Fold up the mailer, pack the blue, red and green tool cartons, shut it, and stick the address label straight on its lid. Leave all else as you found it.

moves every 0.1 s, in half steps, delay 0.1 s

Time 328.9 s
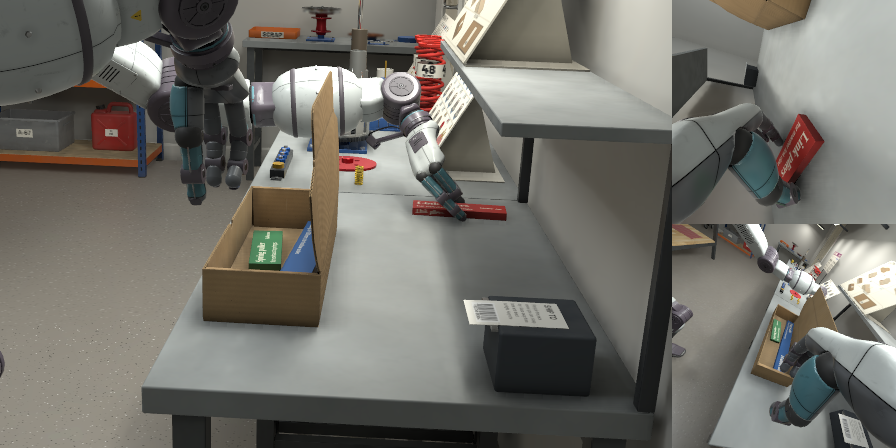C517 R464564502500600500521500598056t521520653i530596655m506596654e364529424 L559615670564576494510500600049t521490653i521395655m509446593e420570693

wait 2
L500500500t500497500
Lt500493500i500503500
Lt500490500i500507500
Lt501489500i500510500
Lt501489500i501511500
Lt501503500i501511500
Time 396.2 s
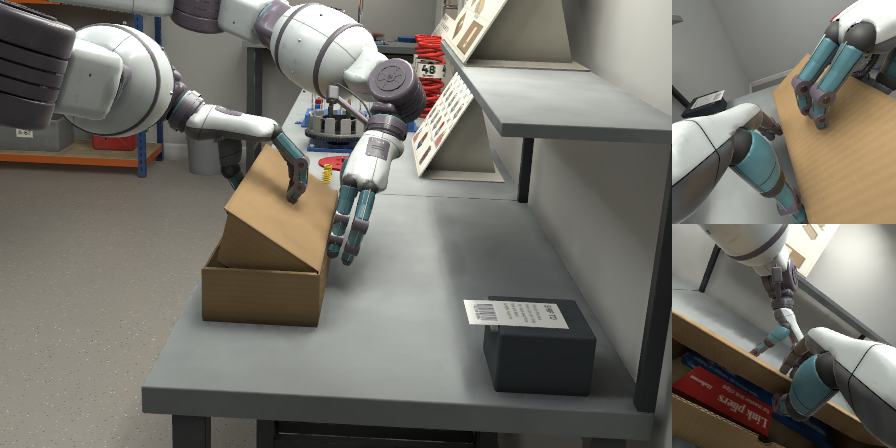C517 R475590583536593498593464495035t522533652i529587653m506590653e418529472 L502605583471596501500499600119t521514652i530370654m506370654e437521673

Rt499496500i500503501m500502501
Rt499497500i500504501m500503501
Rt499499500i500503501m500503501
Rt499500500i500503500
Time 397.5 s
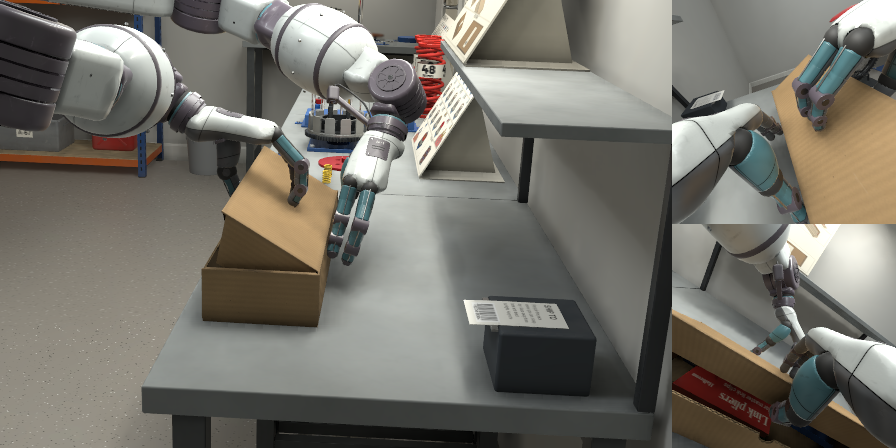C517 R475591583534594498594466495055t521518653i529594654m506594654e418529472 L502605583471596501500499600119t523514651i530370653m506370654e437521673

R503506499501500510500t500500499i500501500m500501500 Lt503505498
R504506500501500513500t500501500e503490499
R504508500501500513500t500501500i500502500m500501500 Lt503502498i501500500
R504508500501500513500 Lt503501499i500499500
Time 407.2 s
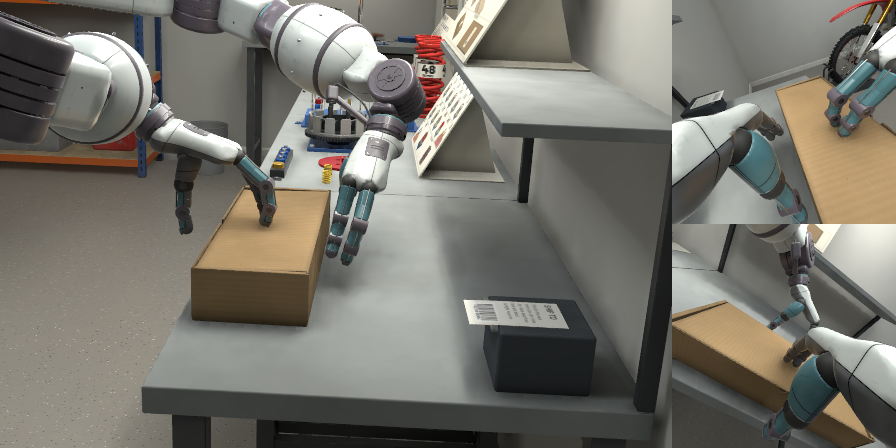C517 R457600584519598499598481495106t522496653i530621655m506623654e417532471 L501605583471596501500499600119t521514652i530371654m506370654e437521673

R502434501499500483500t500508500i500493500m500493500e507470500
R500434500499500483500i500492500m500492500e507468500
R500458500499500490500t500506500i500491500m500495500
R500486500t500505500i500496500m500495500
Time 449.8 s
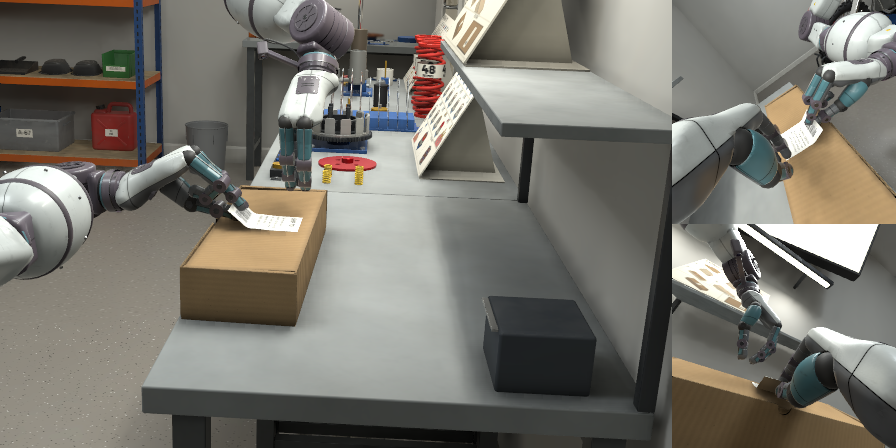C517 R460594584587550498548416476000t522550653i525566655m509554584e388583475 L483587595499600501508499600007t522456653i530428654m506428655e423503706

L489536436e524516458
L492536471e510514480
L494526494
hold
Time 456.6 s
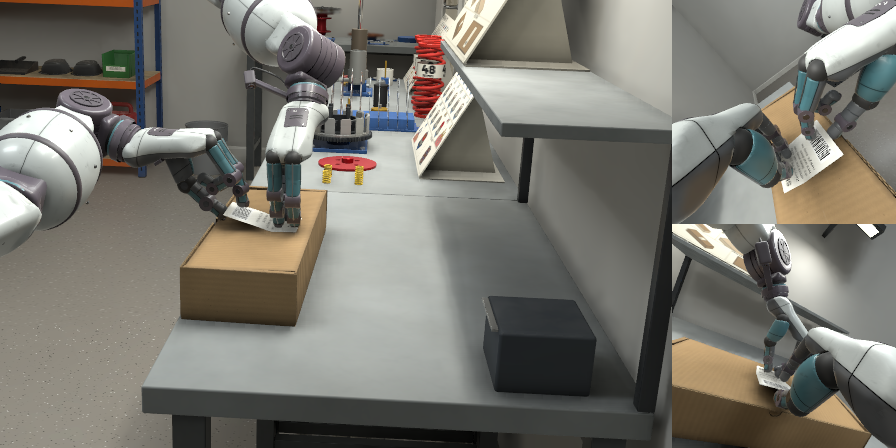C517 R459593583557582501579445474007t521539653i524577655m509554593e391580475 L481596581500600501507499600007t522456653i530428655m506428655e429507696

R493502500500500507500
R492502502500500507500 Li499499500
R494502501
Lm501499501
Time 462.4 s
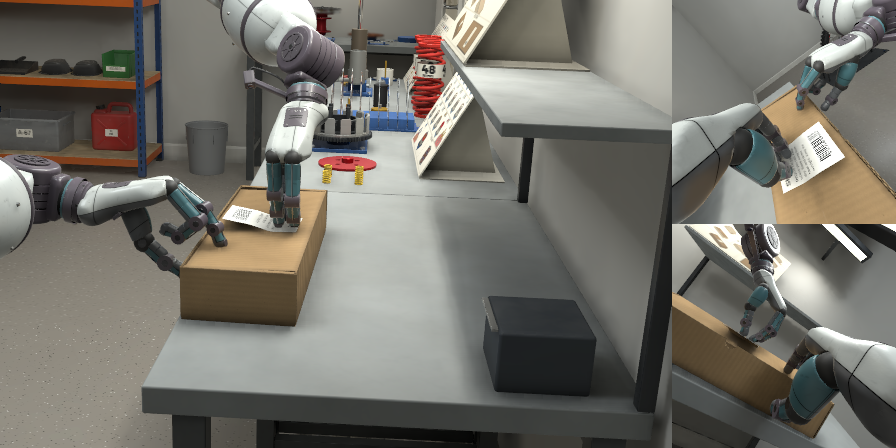C517 R450604557568573495573432494032t521523653i521596655m509554593e370569447 L480596581500600501507499600007t521456654i530428655m506428655e428507696

hold
Ri501492499 Lm500499500
L502524504t497504500
R506512499i501491500 L503516514t497505500
L503510525i500500499
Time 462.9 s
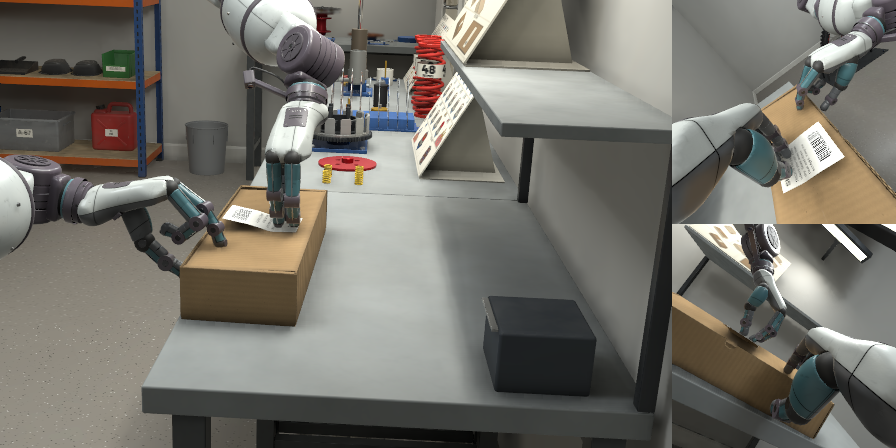C517 R451604557568573495573432494031t521523653i521595655m509554593e370569447 L480596581500600501507499600007t520455653i530428655m506427655e429507696

Ri501491499 L496508528
R506512499500500504500i501491499 L485508519t500502500i500502499m500501500
Ri501491499 L486508508t501503501
Ri501491499 L493508503t503501501i500499501
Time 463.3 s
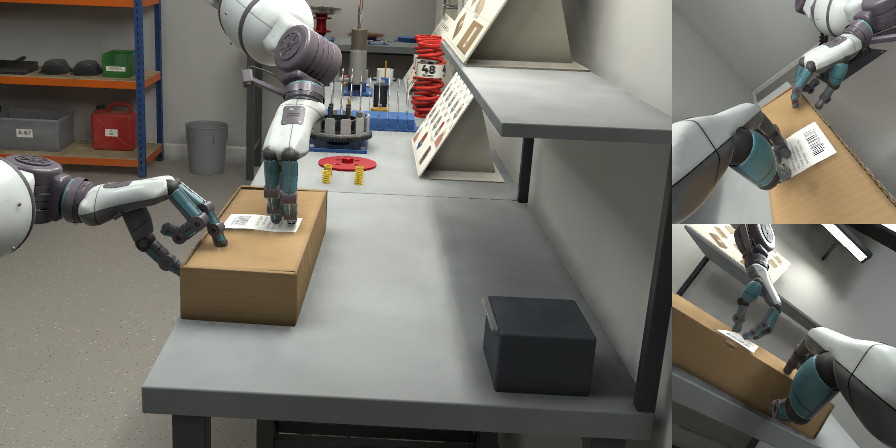C517 R451604557568573495573432494031t521523653i521594655m509554593e370569447 L479596585500600500507500600010t517458653i530428654m506427655e426508700

R503512499i501491499 L500508500500500500500t504496499i500501500m500501499
Ri501490499 Lt504498500i500501500m500500499
L497508501t504498500m500499500
L487510501t504499500m500500501
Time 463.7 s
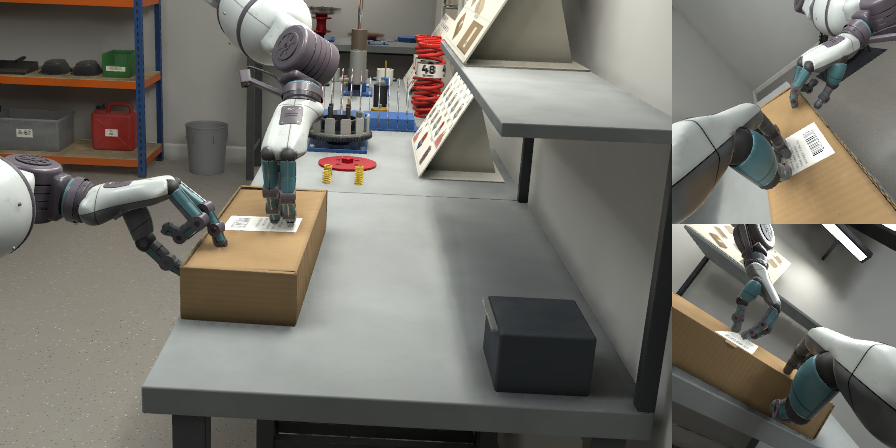C517 R451604557568573495573432494031t521523653i521594654m509554593e370569447 L479596586501600500507500600007t519456653i530429654m506428654e426507701

R503510499 L476514501i500499500
L468514501
L467514503
L467514503t500501501i500498501m500498501
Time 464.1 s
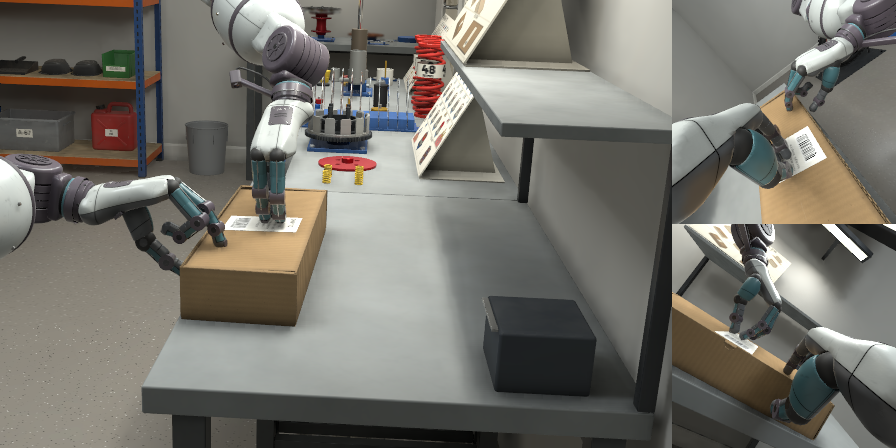C517 R451604556568574495573432494030t521523653i521593654m509554593e370569447 L474597586501600500507500600005t522455653i530429654m506430654e425507702

L466516502t501502501
L467516503m500498500
Ri501490500 L465516504t503503501m500498500
L467514503t504503501
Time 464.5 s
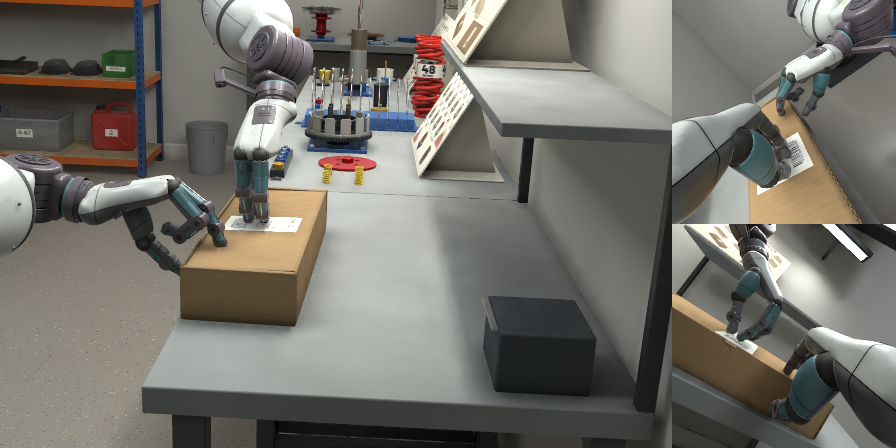C517 R451604556568574495573432494030t521523653i521593655m509554593e370569447 L467597586501600500507500600006t520455653i529429654m506428654e423506706

L470514502t503503501
Ri501490499 L475514494i501497501
L482514484t503502501m500501500
L488514474
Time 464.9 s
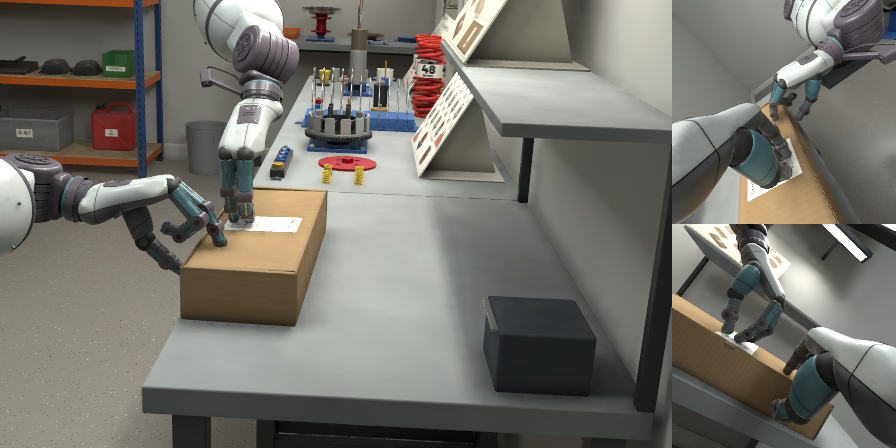C517 R451604557568573495573432494030t521523653i521593655m509554593e370569447 L462597586501600500507499600010t519458653i530428655m506427654e422506707

L493514467t505498500i499500500
Ri501491498 L499514468t506495499i499501500
L504514472t505493499
L513512480t503492498
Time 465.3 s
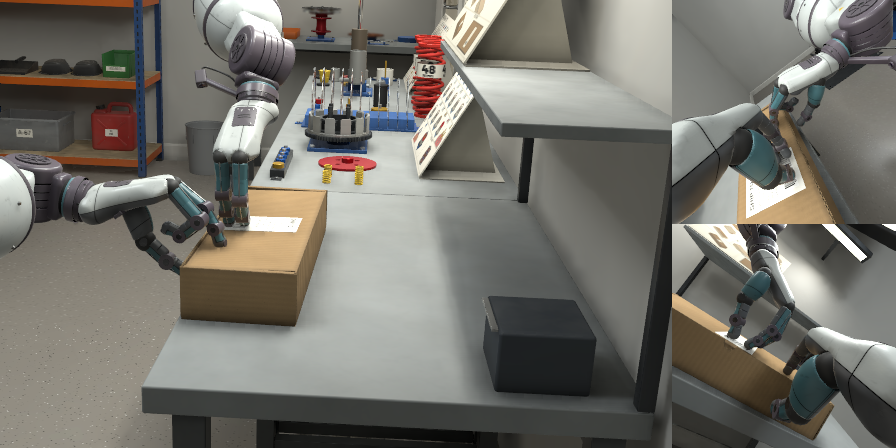C517 R451604556568574495573432494030t521523653i522593655m509554593e370569447 L461597580501600501507499600013t523462655i529428655m506428654e424505703

L522512488t501492498
L530512493t498492498
L534510495t497495499
L535510496t496498499
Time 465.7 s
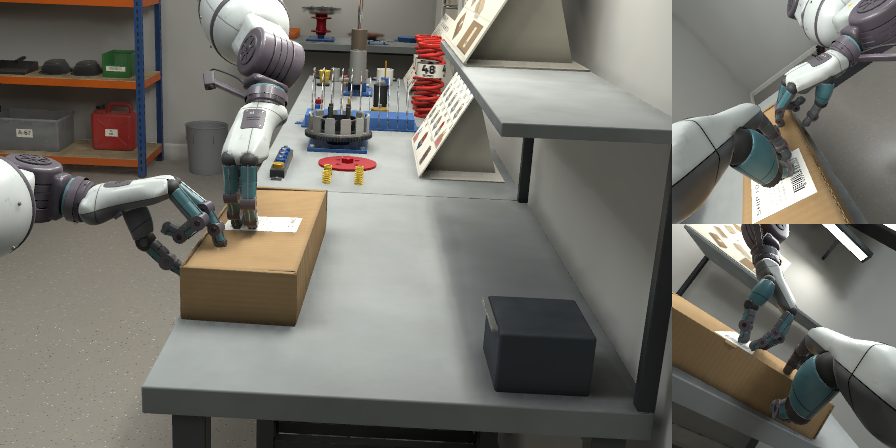C517 R451604556568574495573432494030t521523653i522593654m509554593e370569447 L466597578500600501507499600003t525453653i530430654m506429654e426507700

L535512496t497500500i501497501
L537512498t497502501m500499501
L536512499t498503501
L536512499t497504501i500496501
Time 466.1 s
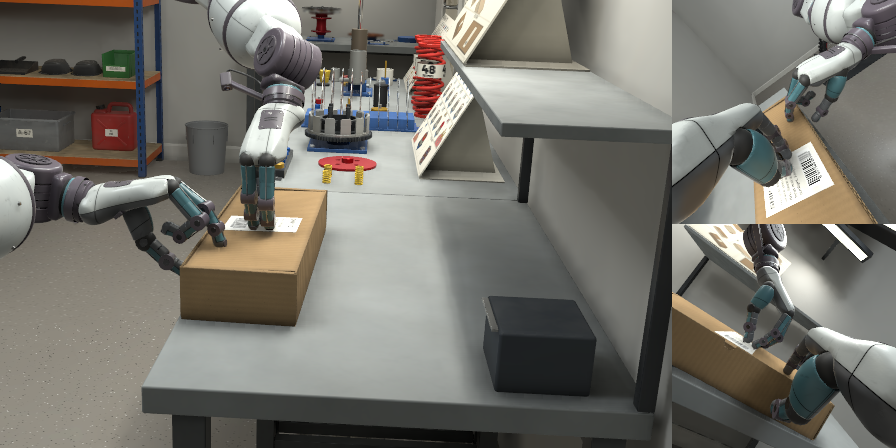C517 R451604556568574495573432494030t521523653i522593654m509554593e371569447 L472597577500600500507500600002t523452652i530429654m506429654e427510698

L537514498t497504501m500498501
Ri501490499 L535514496t497505501i499497500
L534514498
L526514500t497505501
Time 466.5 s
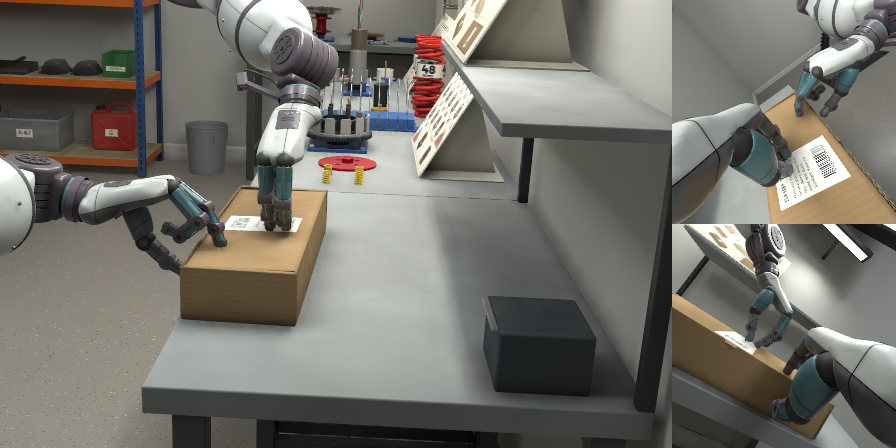C517 R451604556567574495573432494030t521523653i522593654m509554593e371569447 L478596576500600500507500600005t523454653i530427655m506428654e429512695

R503512499 Lt496505501
hold
Lt495506501i500500501m499498501
R501508498t500498500i501492500 L503512502t494508501i500499501m499496501
R493480500t500495500i501495500 L495484504t494511500i500495500m499493501
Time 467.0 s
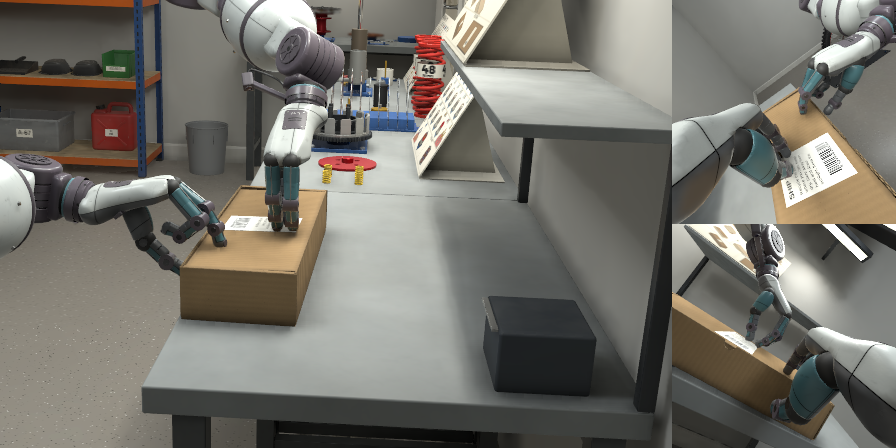C517 R451604556568574495573432494030t521523653i522593654m509554593e370569447 L480596576500600500507500600006t523454653i530427655m506428654e429513694

R485448498t500498500i501493500e503480488 L485452509t496507500i500498500m500496501e493464522
R479426482500492504500t500496500i500501500e490446460 L475432524495492497500t501504500i500497500m500497500e476454549
R475426461498482506500t500502500 L467438548490484496500t503499500i500499500m501500499e456462576
R478438441499474509500t500499500i499508500e420404409 L462460571487476494500t503501500i500496500m501497499e437478600
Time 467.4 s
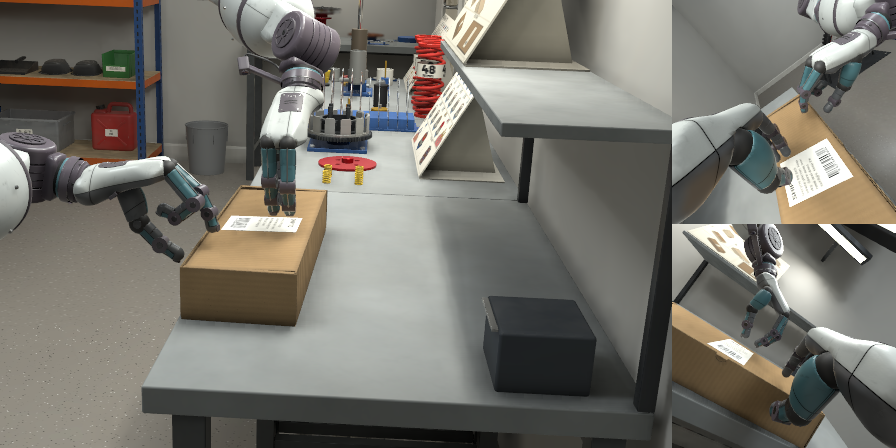C517 R449596555566575496575434496031t521520653i522588655m509554593e370564444 L478588579501600499505501600020t518463653i530424655m505423655e427507699

R485454438498472511500t500496500i499510500e400412415 L465476582484472495500t502505500i500493500m500494500e424486608
R492474457500482507500t500492500i499512500 L475490562488480497500t501508500i500491500m500491500
R498490485501492503500t500490500i500511500 L492494528494492498500t501509500i500491500m500491500
R504502498t500490500i500510500 L501502503
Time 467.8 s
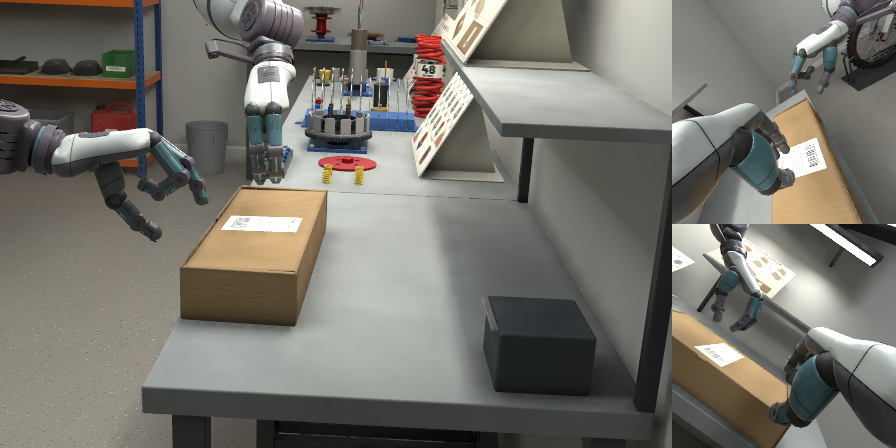C517 R444585545561579506578439510043t521514653i521602655m509554593e354547428 L470581593506599490488511599034t521469653i530415655m506415655e412503719

hold
R501502498 L501502498
hold
hold
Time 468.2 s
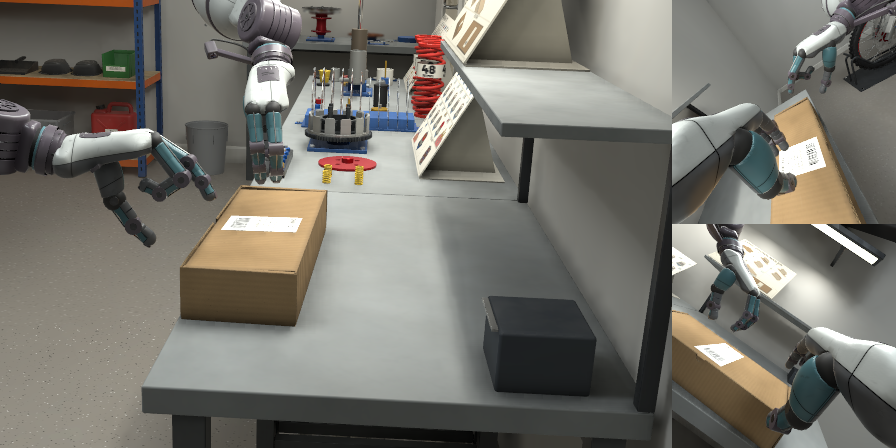C517 R445586544561579506578439510055t521506653i521610655m509554593e354547428 L471582593506599490488511599042t521473653i530411655m506411655e413503719

L499500502
hold
hold
hold
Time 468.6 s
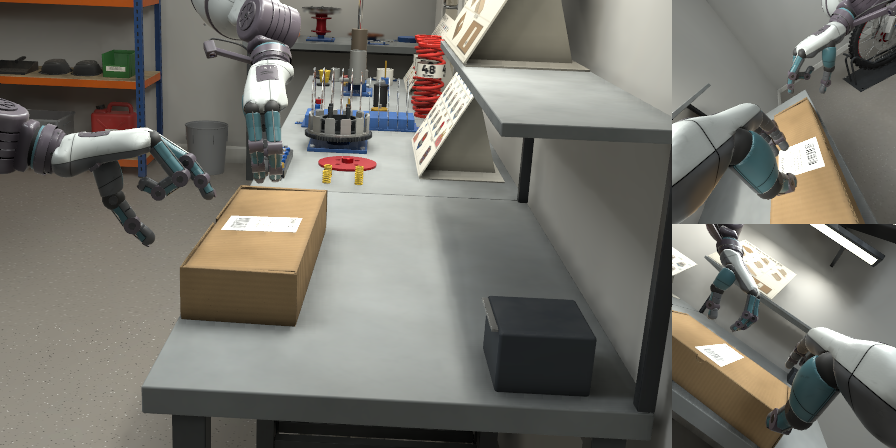C517 R445586544561579506578439510055t521506653i521610655m509554593e354547428 L471582593506599490488511599042t521473653i530411655m506411655e412503719

R499498494500498500500t500499500i500501500 L482492539492484497500i500501500
R500498493t500495500i500504500 L469484571487472494500t500503500i500497500m500497500e420488582
Rt500493500i500507500 L473486561489478495500t500507500i500493500m500493500e435490565
R498498503 L488492523
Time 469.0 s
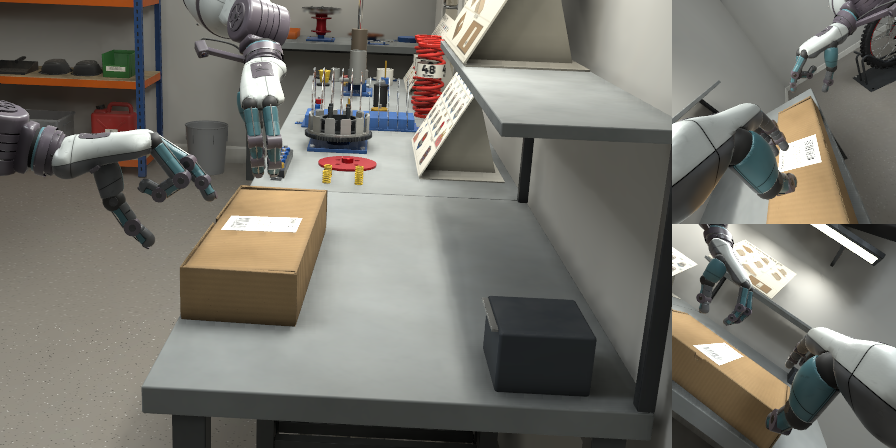C517 R445586543561579507578439511058t521505653i521611655m509554593e353545427 L468581600509599487478515596043t521474653i530410655m506410655e405502728

hold
hold
hold
hold
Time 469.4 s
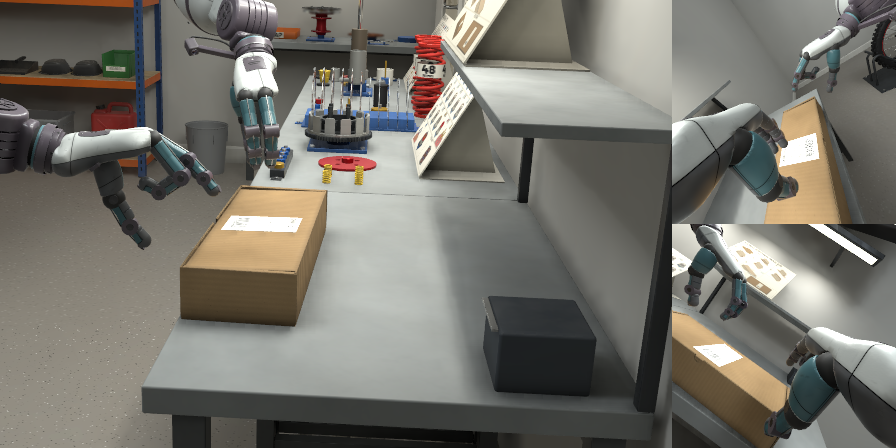C517 R445586543561579507578439511066t521499653i521617655m509554593e353546427 L467579602510598485475517595056t521480653i530404655m506404655e402502730

L498500503
L499502502
hold
L500502500
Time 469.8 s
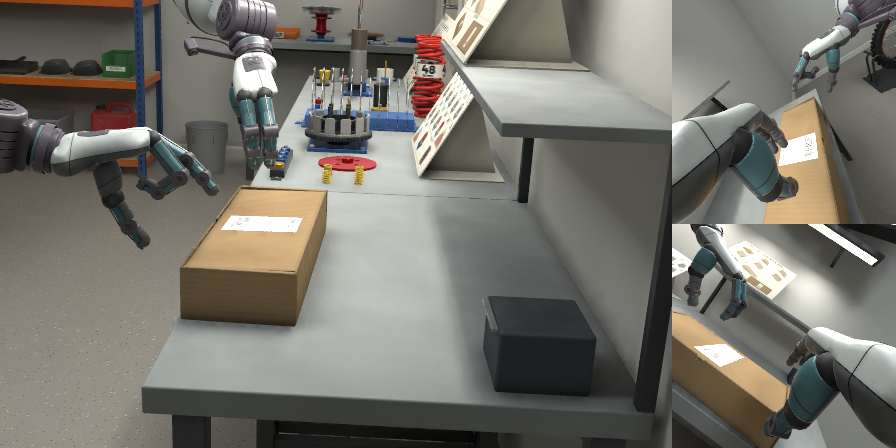C517 R445585544561579507578439511066t521499653i521617655m509554593e353546427 L467579603510598485475517595056t521480653i530404655m506404655e401502731

hold
hold
hold
R508488477t500498500i500502500e481468488 L493490529497492501500t500502500i500499500m500499500
R516474453e466444476 L487480558494484498500t500501500i500500499m500500499
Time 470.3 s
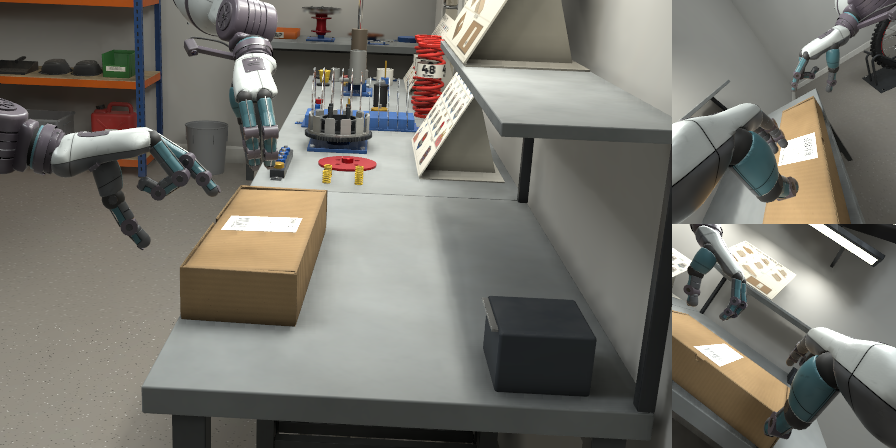C517 R445585543561579507578439511066t521499653i521617655m509554593e352545426 L466580603510598485475517595056t521480653i530404655m506404655e400501732

R518464442t500496500i500504500e458434469 L480470573490480496500t500504500i500497500m500497500
R515468443t500498500i500502500 L474478574491480499500t500501500i500499500m500499500
R520466442t500496500i500504500 L481474571491480499500t500504500i500496500m500496500
R521468440t500498500i500502500 L484476570493480500500t500501500i500499500m500499500
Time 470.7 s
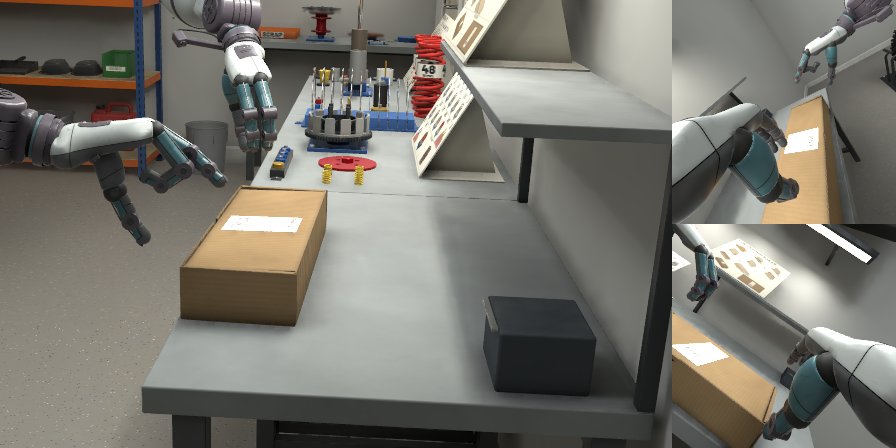C517 R448579533561579507578439511072t521495653i521621655m509554593e346535422 L463575616514597481463523590060t521483653i530402655m506402654e387501741

R520468442t500496500i500504500 L484474570493480500500t500504500i500496500m500496500
R518466442t500498500i500501500 L481474571491480499500t500501500i500499500m500499500
R518466442t501496499i501503499 L479474570491480499500t500504500i500496500m500496500
R519466441t501499500i501502500 L481476571491480499500t500501500i500499500m500499500
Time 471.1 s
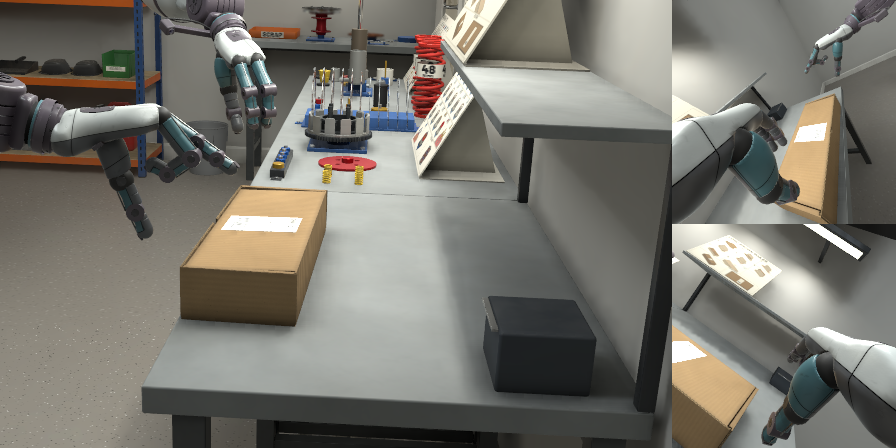C517 R453573521561579507578439511079t521491653i521625654m509554593e337524418 L460569631517596477451528582066t521485653i530399655m506399654e369503751

R520468442t500496499i500505499 L482474569492480497500t500504500i500496500m500496500
R519470448t500497499i500503499 L482476565494482498500t500507500i500493500m500493500
R512482467 L489486540496490500500t500510500i500490500m500490500
R504492486 L498496515t500511500i500490500m500489500
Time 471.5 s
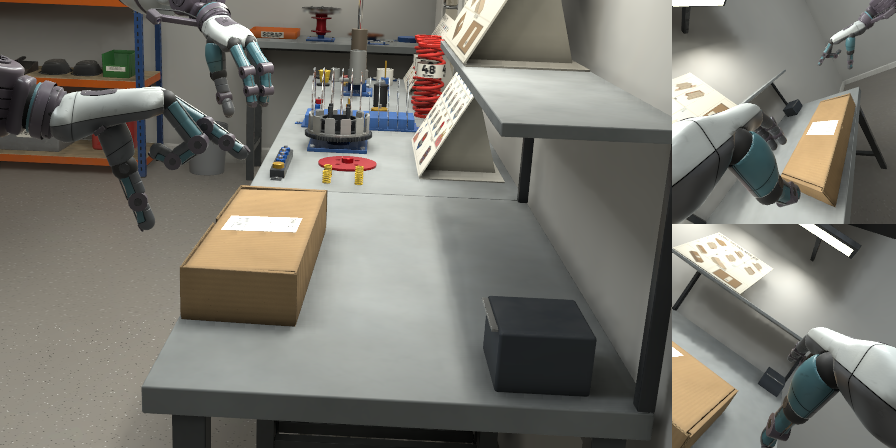C517 R457566509561579507578439511084t521487652i522629653m509554593e329515416 L456564645522594474440534573075t521490653i530394655m506394654e350505757

Lt500511500i500490500m500489500
Lt500511500i500490500m500490500
Lt500510499i500491500m500490500
Lt501509499i500490499m500490500
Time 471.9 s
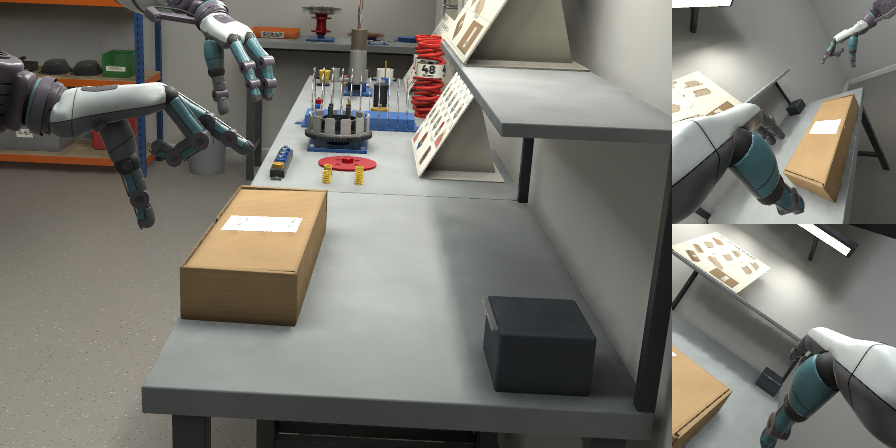C517 R457565507561579507578439511086t521486652i522630653m509554593e328514416 L456563647522594474439534572104t521504653i530380655m506380655e347506758

Lt501506499
hold
R500500500 L501500498
R497500501 L502500497
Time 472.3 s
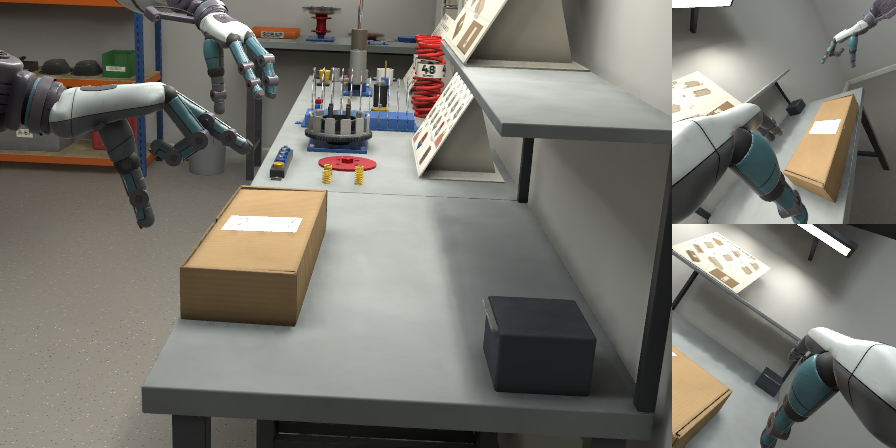C517 R457565507561579506578439511085t521486652i522630653m509554593e328514416 L455563647522594474439534572119t522514652i530371654m506370655e348506758

hold
hold
hold
hold
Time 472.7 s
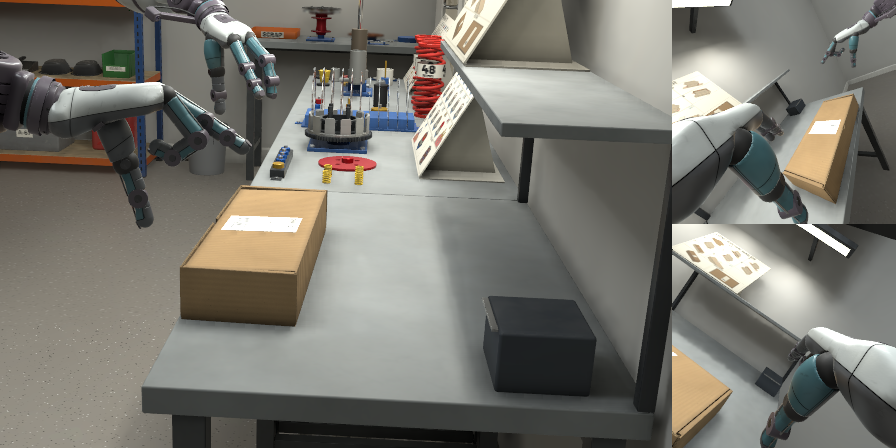C517 R457565507561579506578439511085t521486652i522630653m509554593e328514416 L456563646522594474439534572119t522514652i530371654m506370655e348506758

hold
hold
hold
hold
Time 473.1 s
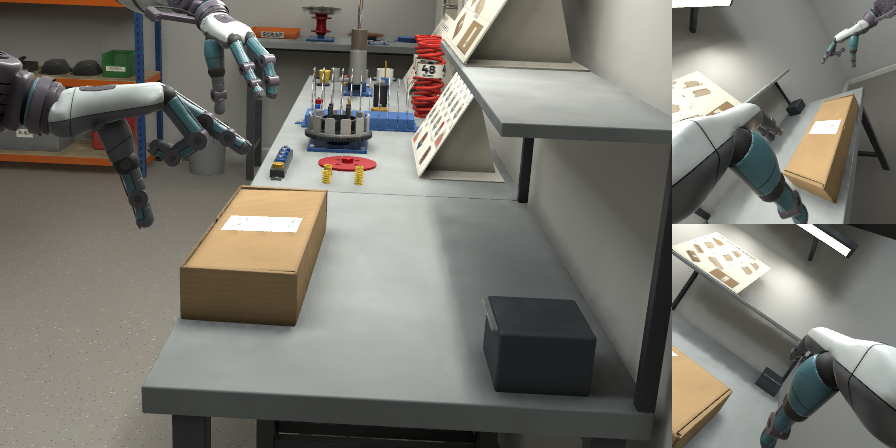C517 R457565507561579506578439511085t521486652i522630653m509554593e328514416 L456563646522594474439534572119t522514652i530371654m506370655e348506758

hold
hold
hold
hold
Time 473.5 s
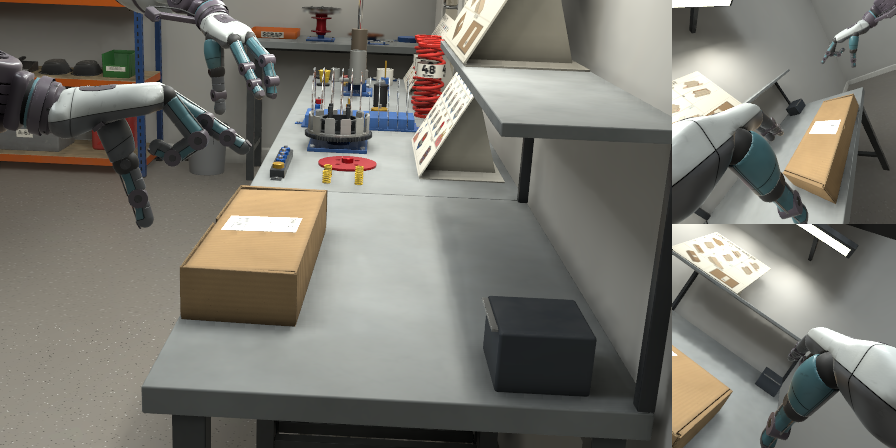C517 R457565507561579506578439511085t521486652i522630653m509554593e328514416 L456563646522594474439534572119t522514652i530371654m506370655e348506758

done
